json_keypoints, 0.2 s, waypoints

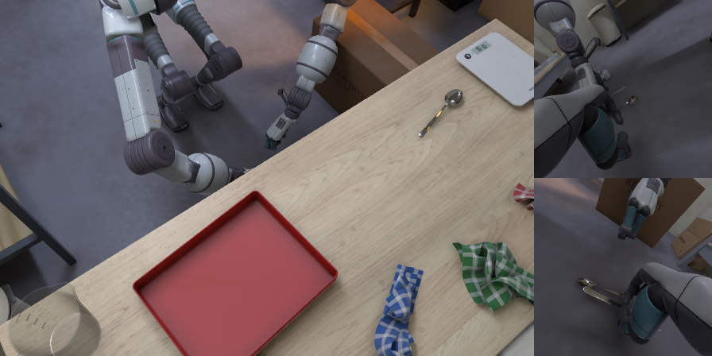R 583 -15 44, 0 0 -100, 3 100 0, 0, tips 24 46 133, 28 67 135, 9 55 82. L 486 170 103, 0 1 -100, -24 97 1, 7, tips 24 -39 133, 27 -77 135, 9 -54 93. Base. Camera 1400 -527 1790, -41 29 -87, 58 82 0
{"right": {"points": [583.2, -14.7, 163.6, 582.4, -24.5, 43.6, 583.0, -4.5, 43.6], "thumb": [24.4, 46.3, 132.7], "index": [27.7, 66.9, 134.6], "middle": [8.6, 55.2, 82.0]}, "left": {"points": [485.5, 169.4, 223.0, 482.3, 183.2, 103.1, 488.7, 157.5, 102.9], "thumb": [24.3, -38.8, 133.2], "index": [26.6, -77.3, 135.5], "middle": [8.6, -54.2, 92.8]}, "base": [0.0, 0.0, 0.000]}

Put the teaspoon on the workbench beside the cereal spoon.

{"right": {"points": [585.2, -18.1, 170.2, 584.2, -27.9, 50.2, 584.8, -7.9, 50.2], "thumb": [24.9, 48.3, 131.7], "index": [28.4, 64.0, 133.1], "middle": [8.6, 55.0, 82.0]}, "left": {"points": [485.6, 169.4, 223.0, 482.2, 183.6, 103.1, 488.8, 157.1, 102.9], "thumb": [24.3, -38.1, 133.8], "index": [26.5, -77.9, 135.4], "middle": [8.6, -54.3, 93.0]}}
